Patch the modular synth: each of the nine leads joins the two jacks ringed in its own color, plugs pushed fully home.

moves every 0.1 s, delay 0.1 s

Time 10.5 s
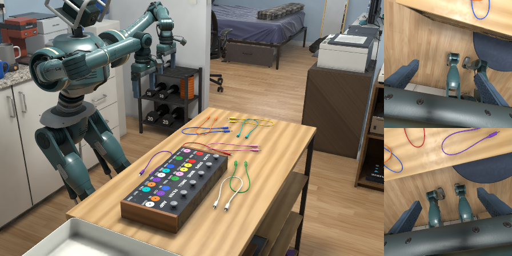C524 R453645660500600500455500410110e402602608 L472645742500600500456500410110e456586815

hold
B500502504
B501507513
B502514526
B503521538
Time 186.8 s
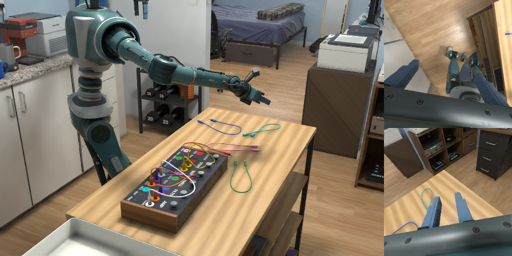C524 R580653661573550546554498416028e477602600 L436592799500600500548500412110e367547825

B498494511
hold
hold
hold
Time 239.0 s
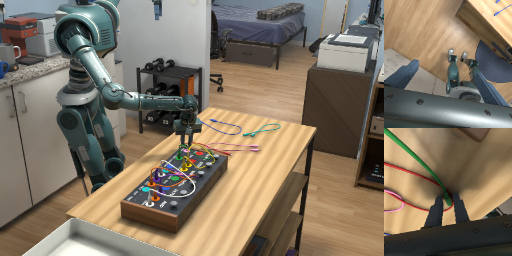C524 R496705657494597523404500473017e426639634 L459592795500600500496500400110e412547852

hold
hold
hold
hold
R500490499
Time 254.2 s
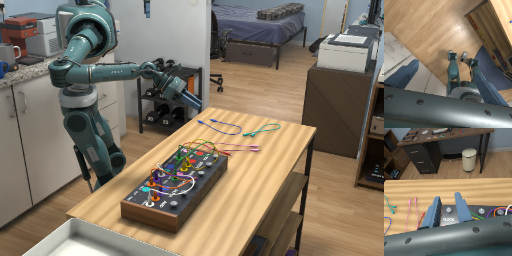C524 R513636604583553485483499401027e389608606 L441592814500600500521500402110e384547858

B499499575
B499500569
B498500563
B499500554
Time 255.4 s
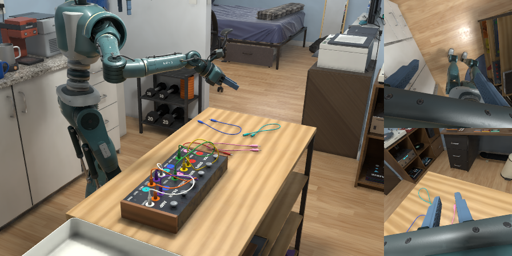C524 R548636656584553513516499401027e433608619 L411592832500600500552500415110e340547853

hold
hold
R500502500498499500500
R499506501494497501500
R498511502489495502500e503500501
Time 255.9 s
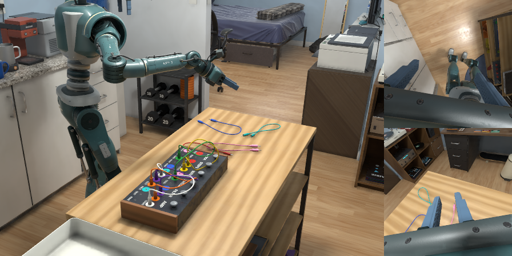C524 R548636656583554513517496402027e433608619 L411592832500600500552500415110e340547853

R497515503484492502500e503501501
R496520503479488503500e506501502
R494525503474485504500e506501502
R493527502470483505500e507500502
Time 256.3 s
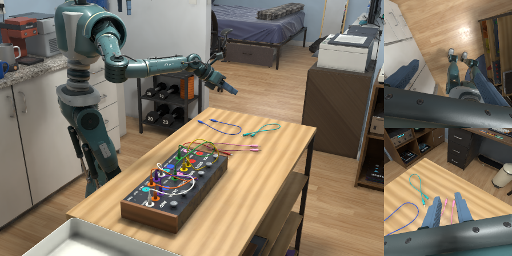C524 R546644657580560509531472409027e434608620 L411592832500600500552500415110e340547853

R492530501466480506500e508499502
R491531500463477507500e509500503
R489530498462475508500e509499503
R488530497460473509500e509499503
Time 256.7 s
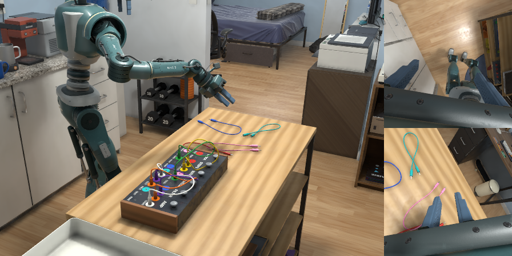C524 R542656658573569499558438447027e437608621 L411592832500600500552500415110e340547853

R488528495460472509500e509498503
R488525494460472510500e509498503
R488523493461472511500e509498503
R488521491463472511500e508498503
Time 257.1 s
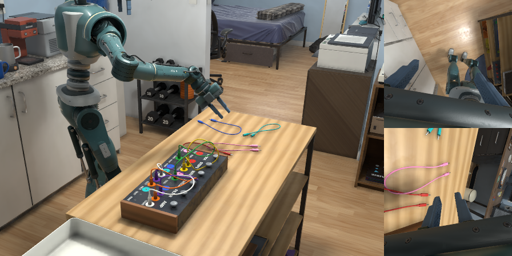C524 R537668655566574485575436514027e441607622 L411592832500600500552500415110e340547853

R489517490465473511500e507496502
R490514490468476511500e508497503
R491511491472479511500e507498503
R493508492475481510500e505498502
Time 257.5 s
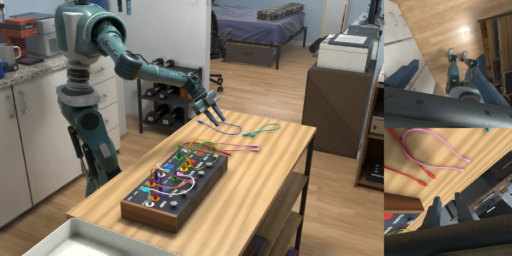C524 R533675651562573472568469567027e444606623 L411592832500600500552500415110e340547853

R494506493480485508500e503498501
R495504495485488506500e503498501
R497503497490492504500e503498501
R499502498494496502500
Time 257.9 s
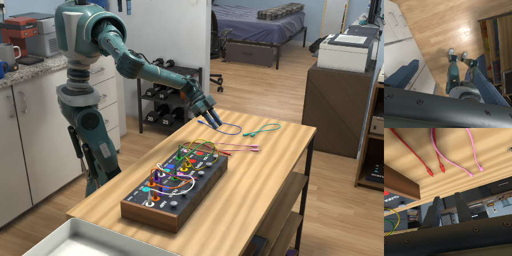C524 R530677648561571465553496585027e446605624 L411592832500600500552500415110e340547853

R500500499
hold
hold
R503510499e509496504
R507519496501501501500e512503507
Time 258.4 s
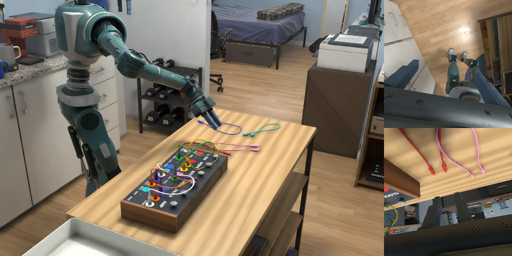C524 R530677648561570463552500586027e447604624 L411592832500600500552500415110e340547853

R511523493500502500500e502522506
R512532493501502500500e494544509
R513538494501502500500
R514537495
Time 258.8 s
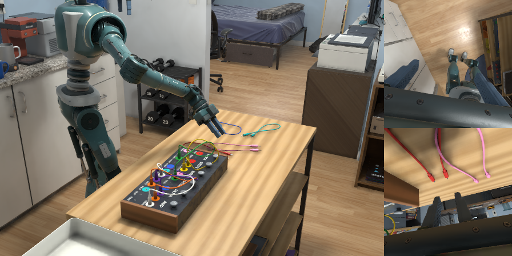C524 R534687645560571462554500584027e448613627 L411592832500600500552500415110e340547853

R512533495500501500500
R509526495
R506519496
R503513498
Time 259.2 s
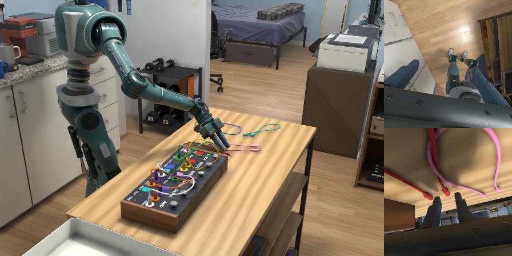C524 R539702643559571462555500584027e448628634 L411592832500600500552500415110e340547853

R501509499
hold
R501505499500500500473
hold
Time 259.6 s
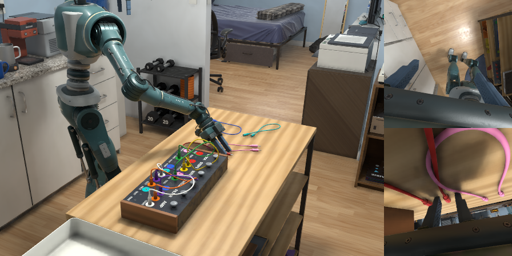C524 R540704643559571461555500584027e448631636 L411592832500600500552500415110e340547853

hold
hold
hold
hold
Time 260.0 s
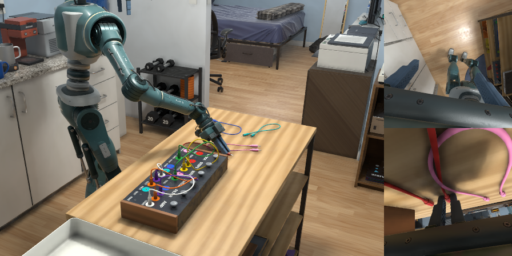C524 R540704642559570460555501583010e448631636 L411592832500600500552500415110e340547853

hold
hold
Re497504501
Re491513504
Re485522508
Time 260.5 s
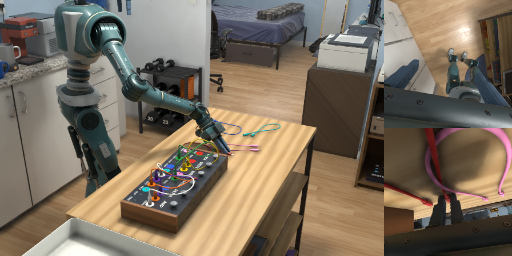C524 R540704642559570461555500583010e448631636 L411592832500600500552500415110e340547853

Re483527512
R500504500e483528515
Re483528518
Re485527521
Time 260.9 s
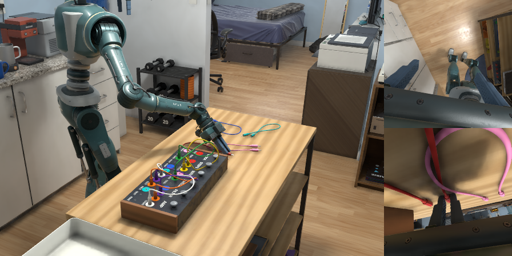C524 R540705642559570461555500583010e441641640 L411592832500600500552500415110e340547853

Re486526524
Re488525527
Re490523528
Re492522531
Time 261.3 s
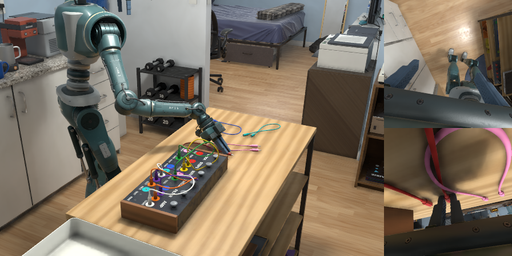C524 R540705643559570461555500584010e436652650 L411592832500600500552500415110e340547853

Re494520533
Re496518534
R500504499e499515534
Re501513536
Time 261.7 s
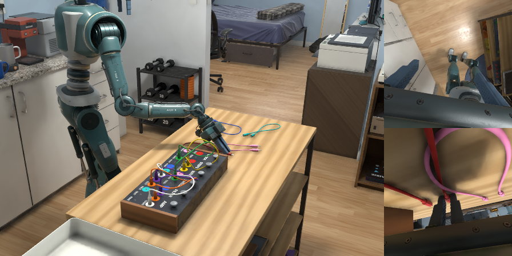C524 R540705643559570461555500584010e433660663 L411592832500600500552500415110e340547853

Re503510536
Re505508537
Re507505536
R499498499e505502526
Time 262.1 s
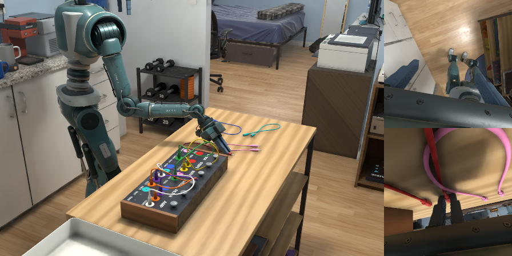C524 R540705643559570461555500584010e434665678 L411592832500600500552500415110e340547853

R499485499e500500503
R498468497500503500500e498498484
R496457496499506500500e501497486
R494449496500510500500e509497499
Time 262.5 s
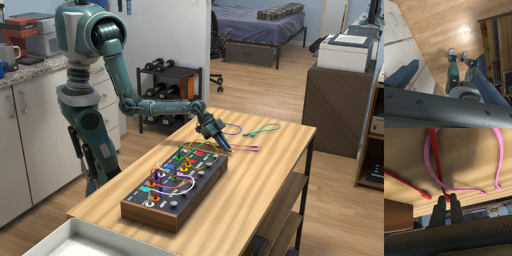C524 R540698642558571460556500583010e435665681 L411592832500600500552500415110e340547853

R492442495500516500500e519495509
R490436494500521500500e527492512
R488432493500523500500e534487512
R487431492500524501500e540482510
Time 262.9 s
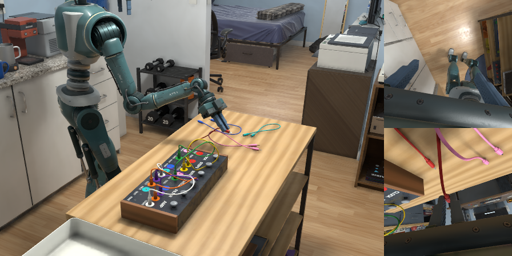C524 R537674641549570449573500569010e442663683 L411592832500600500552500415110e340547853

R487430492500525501500e545475513
R487430493500525500500e547470511
R486430494500525500500e547464509
R486430494500525500500e547457515
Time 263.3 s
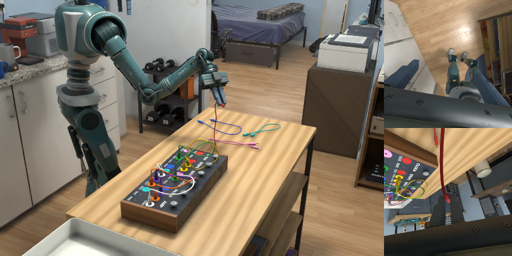C524 R532645638528571435592500540010e459653688 L411592832500600500552500415110e340547853

R486429494500525500500e546449517
R486431496500524501500e542443521
R486436498500524501500e536438526
R486443503501523500500e528438528
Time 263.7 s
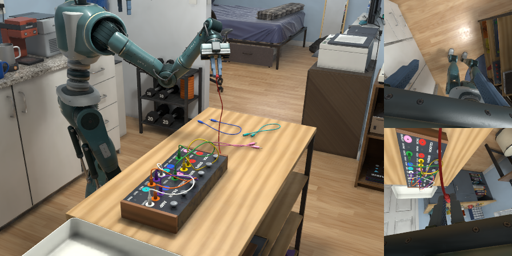C524 R526615636503571430600500505010e478633695 L411592832500600500552500415110e340547853

R487458511502520500500e517449525
R489474520503518499500e508462525
R490490529504517499500e502472528
R490500535505516499500e497480531
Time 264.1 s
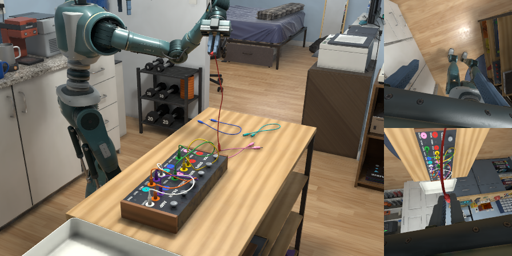C524 R520597640482573434597500474010e487610706 L411592832500600500552500415110e340547853

R490505538506515498500e494483533
R491506539506514497500e492483533
R491506538506514497500e490478534
R491506538506515497500e488474534
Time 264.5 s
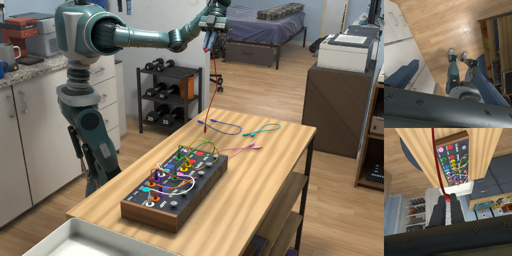C524 R516598656471579445588500453010e485602720 L411592832500600500552500415110e340547853

R492507537506515497500e487475530
R492512535507515495500e487478527
R493520529509516493500e488485521
R495530523511517490500e488487518
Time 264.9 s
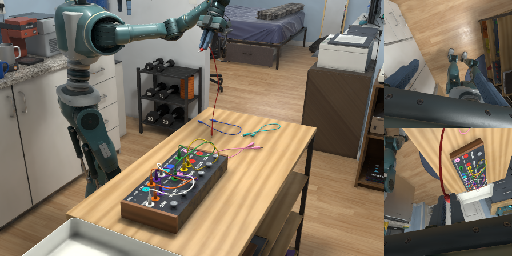C524 R512601671466585460576500435010e479592733 L411592832500600500552500415110e340547853

R497539517512518486500e487485518
R497543511512519484500e489487514
R498543503512520483500e493498509
R499542490511520482500e502507498
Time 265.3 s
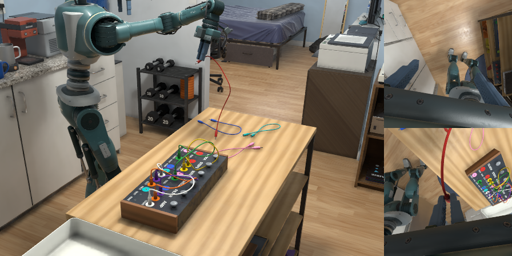C524 R510617679475595483557500418010e474587740 L411592832500600500552500415110e340547853

R501539473509520481500e509510489
R501536458507519481500e515509480
R502532449505519480500e519506471
R502531445504519480500
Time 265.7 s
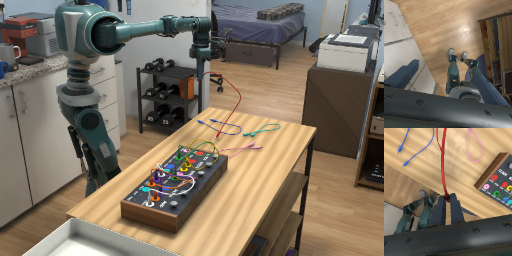C524 R510634669500600501531501405010e477590736 L411592832500600500552500415110e340547853

R501530443503519480500
R501529442501519480500
R501529441499519479500
R501529440498519479500
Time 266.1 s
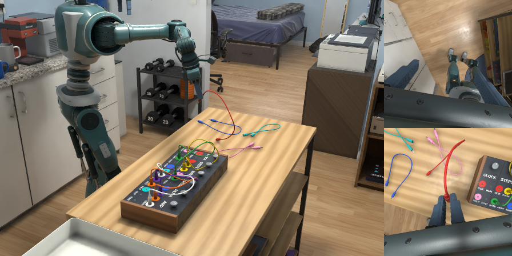C524 R511647645530595502503501400010e485593719 L411592832500600500552500415110e340547853

R501529439497520480500e509511457
R501529441496519481500
R500529446494517482500
R500529459494515485500
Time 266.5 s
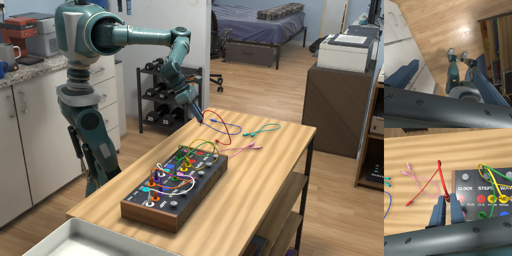C524 R511660620555583486474501403010e490598701 L411592832500600500552500415110e340547853

R500530478495511489500
R500530496497506494500e497516497
R501530509e497513505
R501527515e497512510
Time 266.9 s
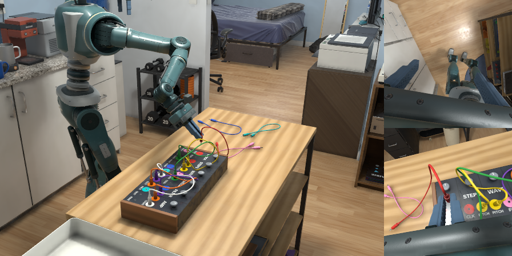C524 R511672609564571471459500409010e489607694 L411592832500600500552500415110e340547853

R501521515500500500500e498508510
R500513511
R500506505
hold
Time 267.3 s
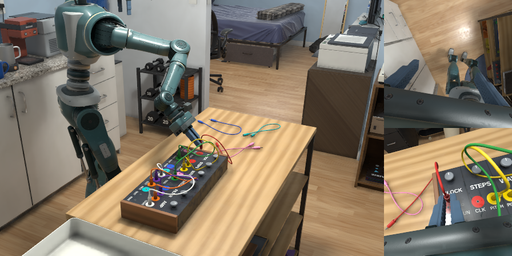C524 R511681614565570471458500409010e488610697 L411592832500600500552500415110e340547853

hold
hold
R498502505499500500500
R495504508498500500500
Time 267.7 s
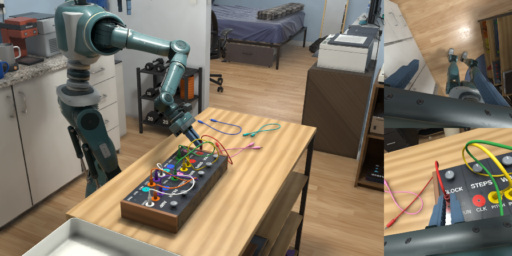C524 R511682614564571471458500409010e488610698 L411592832500600500552500415110e340547853

R496504507
hold
hold
hold
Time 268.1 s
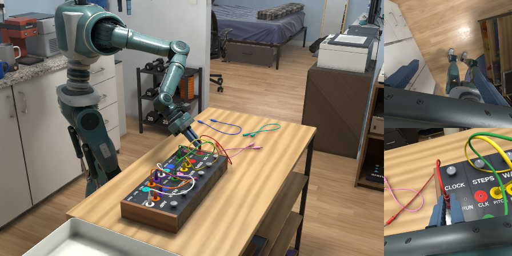C524 R510683617564570469458499409010e487612700 L411592832500600500552500415110e340547853

R500500499
R499502499
R499504499500500501500
R500505500
R500505500
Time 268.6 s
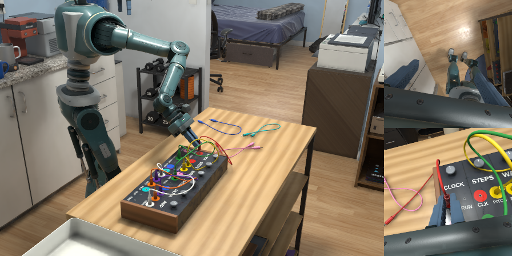C524 R509684616564570469458499409010e487612700 L411592832500600500552500415110e340547853

R500506501
R500508500
R500508499500500501500
R499508499
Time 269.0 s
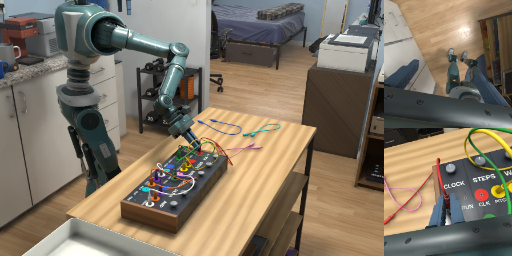C524 R510686617564570469458499409010e487614700 L411592832500600500552500415110e340547853

R499509500500500502500
R499511500
R499512500501500503500
R499514499e500501495
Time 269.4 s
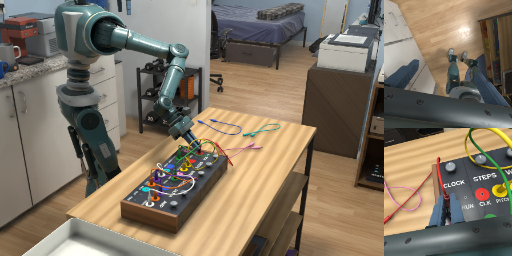C524 R509687617565570469459498409010e486615700 L411592832500600500552500415110e340547853

R499513499502500503500
R499515499502501504500
R499517500
R499518500
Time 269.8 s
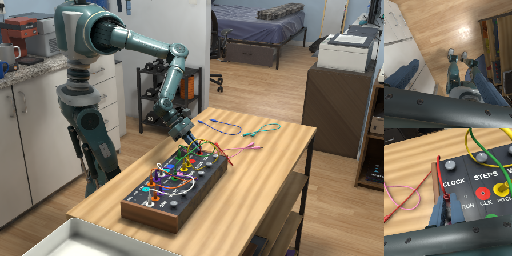C524 R510688617564571470459498409011e486615699 L411592832500600500552500415110e340547853

R499520500502500505500
R498520500
R501502499500500500500
hold
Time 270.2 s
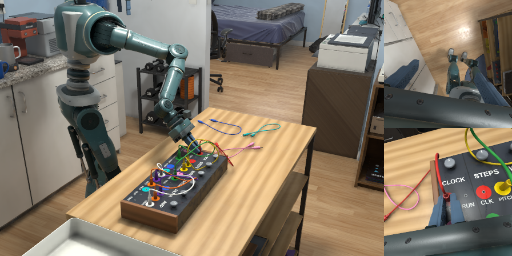C524 R510690617564571470459499409011e486616698 L410592832500600500552500415110e340547853

hold
hold
hold
hold
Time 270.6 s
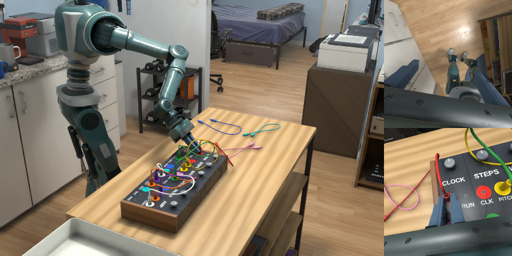C524 R510690617564571470459499409010e486616699 L411592832500600500552500415110e340547853

hold
R501501499500501500512
hold
hold
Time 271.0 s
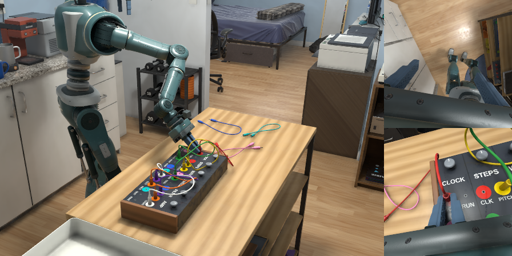C524 R509690617564571469458499409016e486616699 L411592832500600500552500415110e340547853

R502501502500499499500
R501500503
R495492506
R487481510e503488509 L500501500
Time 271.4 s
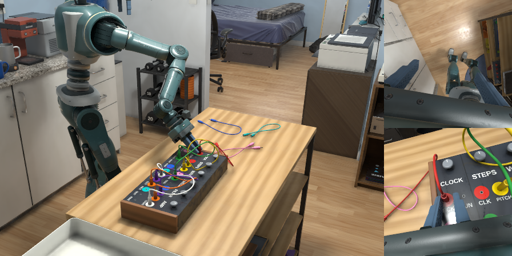C524 R509690616564570469458498409022e486616699 L411592831500600500552500415110e340547853

R481471513501500501500e504482512
R480466512501502502500e505475514
R488464513503506506500
R497463515506509510505
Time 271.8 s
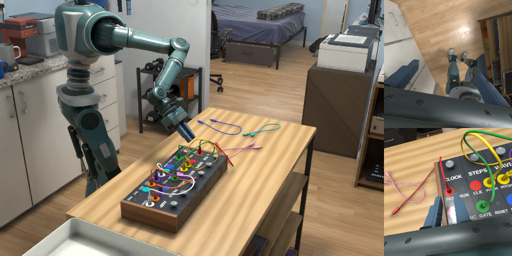C524 R502677621561572469456498410022e487609704 L411592832500600500552500415110e340547853

R506467519511514515500
R513474520513517518500e496445520
R517483521515519519500e494460515
R519492522516520519500e496475505
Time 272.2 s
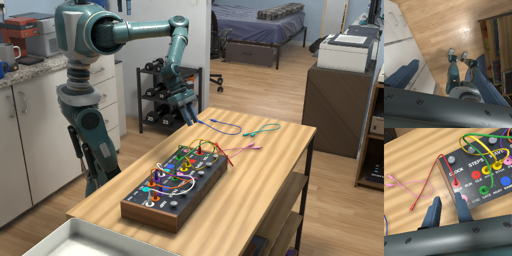C524 R505664629537588471438500421027e487587713 L411592832500600500552500415110e340547853

R519499523518520518500e500488494
R519501524520520517500
R519502525522521516500
R520501526522521515500
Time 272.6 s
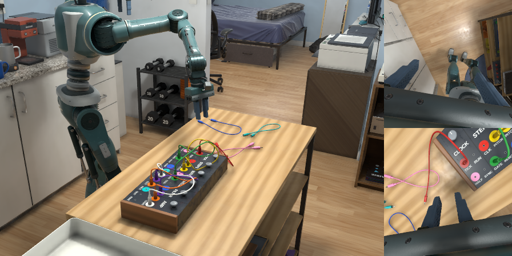C524 R513663639507599490418500442027e487581712 L411592832500600500552500415110e340547853

R521501527524521513500
R522500527524521510500
R523499526524521507500
R523498525523519505500
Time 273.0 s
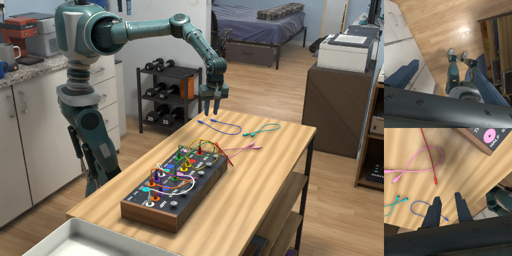C524 R522663650492597524405499470027e490583699 L411592831500600500552500415110e340547853

R520498521520515504500
R515499515515511502500
R509499508508507500500
hold
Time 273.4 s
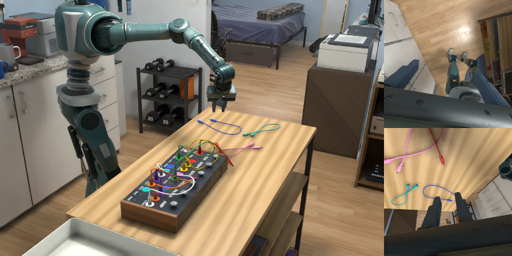C524 R530663658494587549401499490027e490586686 L411592831500600500552500415110e340547853

hold
hold
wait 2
R500502500 L500501500
R500506500e500504498 L500506500e500506500
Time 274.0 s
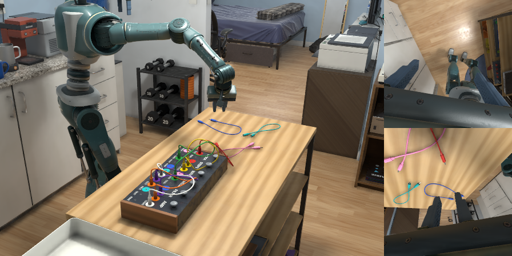C524 R530663658495587550400500491027e490586686 L411592831500600500552500415110e340547853

R500513500e500511498 L500513500e500513500
R500520500e500519498 L500520500e500520500
R500525500e500524499 L500525501e500523501
R500526500e500525499 L500526501e500523501
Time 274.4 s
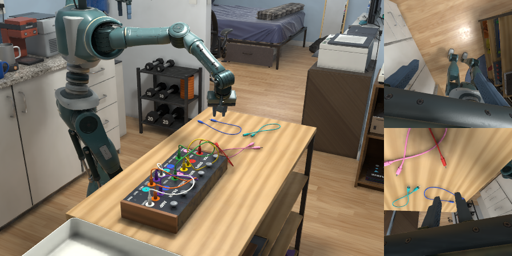C524 R530669658495587550400500491027e490590685 L411599831500600500552500415110e340552853

R500523500e500523499 L500523500e500521500
R500522500e500522499 L500522500e500521500
R500521500e500522499 L500521500e500521500
R500521500e500521500 L500520500e500521500
